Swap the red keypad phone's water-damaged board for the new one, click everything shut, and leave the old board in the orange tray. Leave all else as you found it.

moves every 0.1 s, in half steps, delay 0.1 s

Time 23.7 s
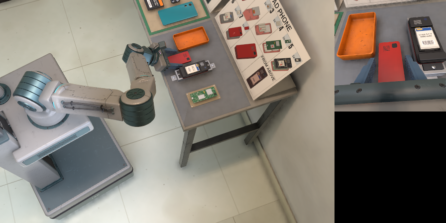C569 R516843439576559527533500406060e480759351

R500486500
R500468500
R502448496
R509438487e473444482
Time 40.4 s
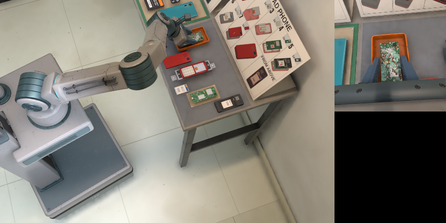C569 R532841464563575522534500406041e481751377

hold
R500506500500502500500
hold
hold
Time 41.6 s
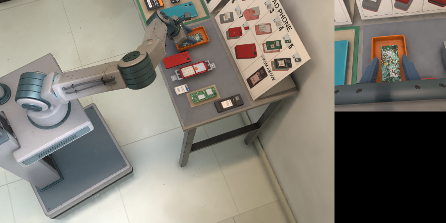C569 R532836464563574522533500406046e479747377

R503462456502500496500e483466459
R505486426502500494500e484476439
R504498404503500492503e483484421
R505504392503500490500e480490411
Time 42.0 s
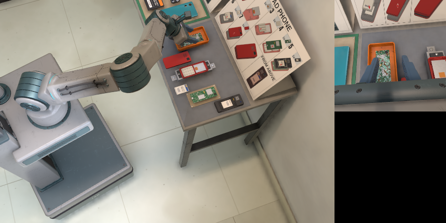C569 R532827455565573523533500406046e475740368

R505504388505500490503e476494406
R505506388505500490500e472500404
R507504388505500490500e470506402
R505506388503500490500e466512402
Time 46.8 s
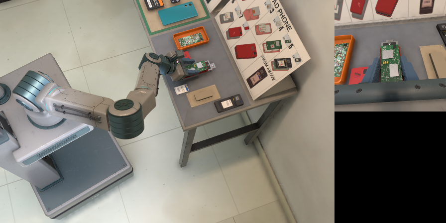C569 R533835426577558527534500406041e473751339

R500510500
R500506500
hold
hold
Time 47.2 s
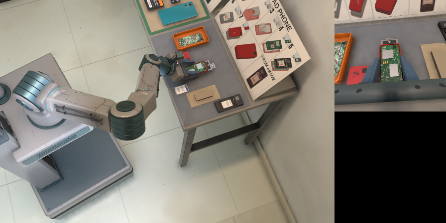C569 R533837426577558527534500406041e474753338

R500502500500502500510
R500502500500502500507
hold
hold
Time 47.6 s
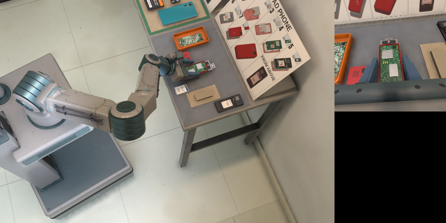C569 R533837425577557527533500405048e474753338

R502492500
R502474498
R511462487
R522466469e475462482
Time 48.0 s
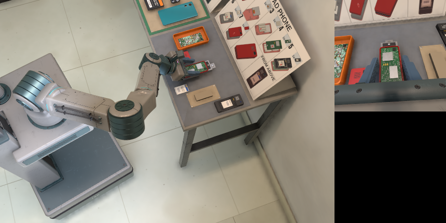C569 R534834425577557527533500406048e473752338

R541478447500500502505
R559490428
R568498414500500500506
R572500410e474498460
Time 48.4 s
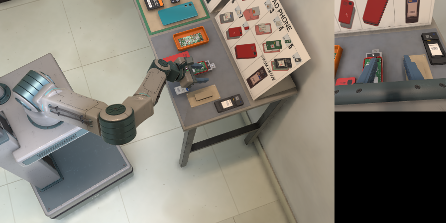C569 R543830413577558527533500406056e468746333

R570500410500498500503
R570498412
R561500422500500502500
R548500439
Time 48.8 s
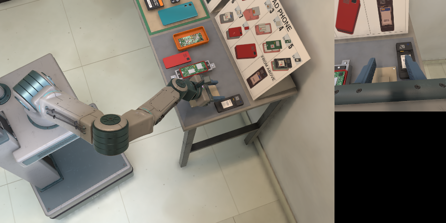C569 R556830397577558527534500406059e463747325

R530498462
R515500481
hold
hold
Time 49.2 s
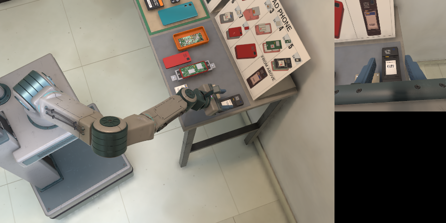C569 R563830388576559527534500406059e462747324

hold
hold
R512516505
R523534510e525532512
R527554512e531550510
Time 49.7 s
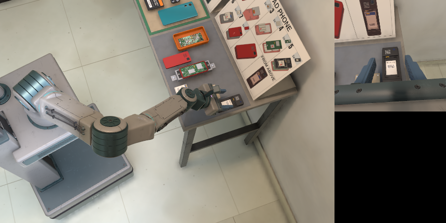C569 R564831388576559527533500406059e463748324

R521558509e528558504
R512546503e518546499
R504524500e508526499
R500508500e502510498
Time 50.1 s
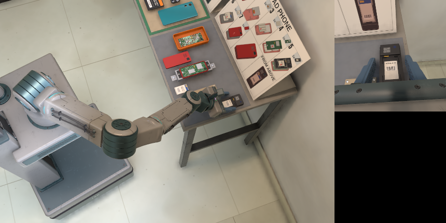C569 R568842390576559527533500406059e468758326

Re500504498
hold
R500500500500500500481
hold
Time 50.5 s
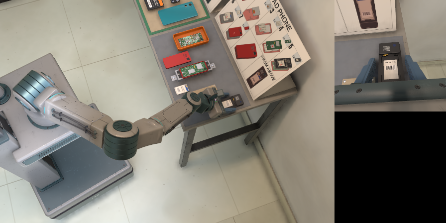C569 R568843390576559527533500406059e469759325

hold
hold
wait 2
R498482500
R498464502
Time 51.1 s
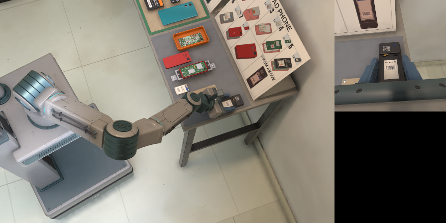C569 R568843390576559527533500406049e469759325

R498446504
R493442510
R477454523e487452515
R459472540e491468511
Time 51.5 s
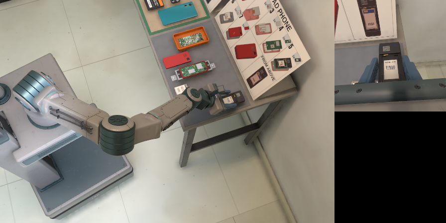C569 R568834391576559527533500406049e466751327

R442490558e497484510
R431498570e503492512
R425500577e507494516
R425498577e511496523
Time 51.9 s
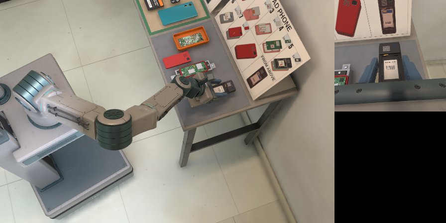C569 R557830402576559527533500406049e465746329

R425500577e514496529
R427500576e518498535
R436502566e518500535
R449504553
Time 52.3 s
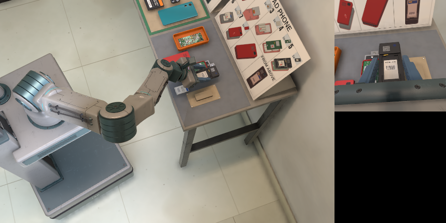C569 R541830418576559527533500406049e468745335

R468516532
R483526517
R496522506
R498508502
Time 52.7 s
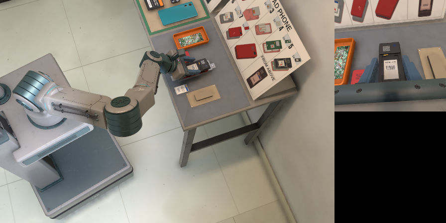C569 R534833425576559527533500406049e471748339

hold
hold
R500506500
R500512500
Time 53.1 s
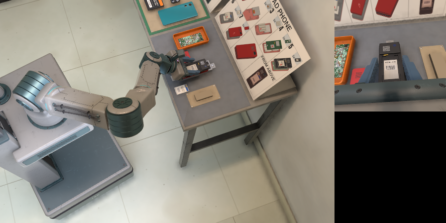C569 R533834426576559527533500406049e472749339

R500512500
R500510500
R500508500
R502510500
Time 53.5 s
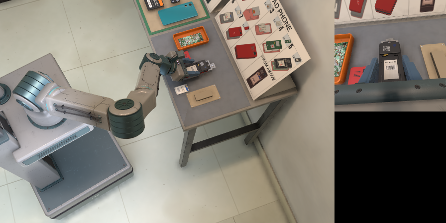C569 R533836426576559527533500406049e473751339

R502512500498500502500
R504518500498500504500
R504524500
R506526502500500506500
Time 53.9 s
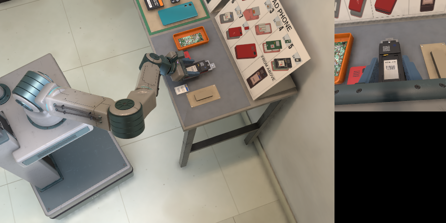C569 R533837426576559527533500406049e473752339

hold
hold
hold
R504514500498500502500
R502506500500500500500e500496502
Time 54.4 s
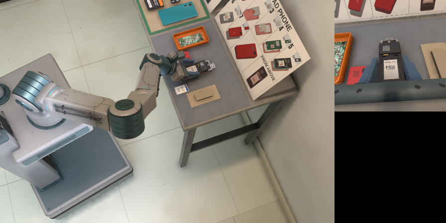C569 R533837426576559527533500406049e474752339

R502502500
R500498500
hold
hold
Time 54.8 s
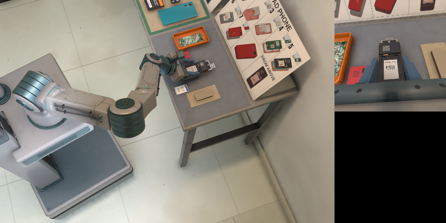C569 R533837426576559527533500406049e473751340

R500498500500500500511
hold
hold
R500500500
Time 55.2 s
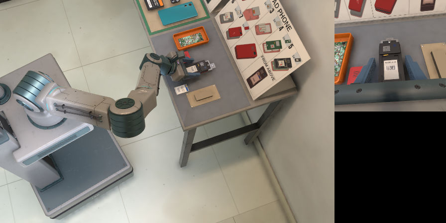C569 R533837426576559527533500406060e473751340

R500490498
R498470496
R487462483500500500496
R470470462
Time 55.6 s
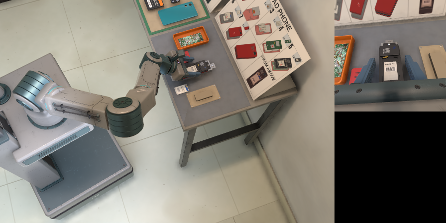C569 R533834425576559527533500406060e472749339

R454484439500500502492e457470449
R441494420e446472434
R439498420500500502497
R448502433
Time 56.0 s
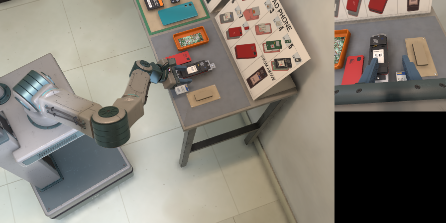C569 R523830412576560527533500406045e463742330

R469500456
R485502481
hold
hold
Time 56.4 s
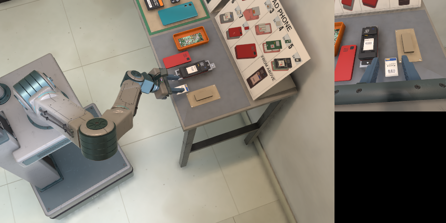C569 R517830404575560527533500406045e456741321

hold
hold
R510518503
R518538505
R520556507e536554506
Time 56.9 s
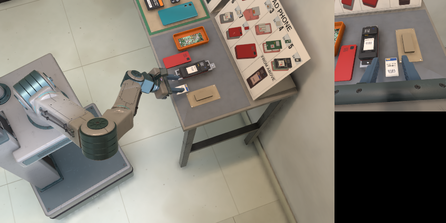C569 R518831404575560527533500406045e457742321

R514558505
R506544504
R502526500
hold
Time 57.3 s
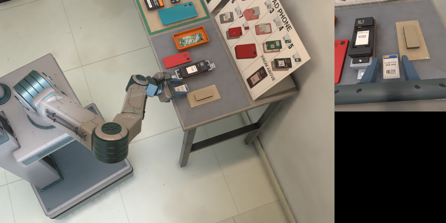C569 R521842405575560527533500406045e463753321

hold
hold
R500500500500500500484
hold
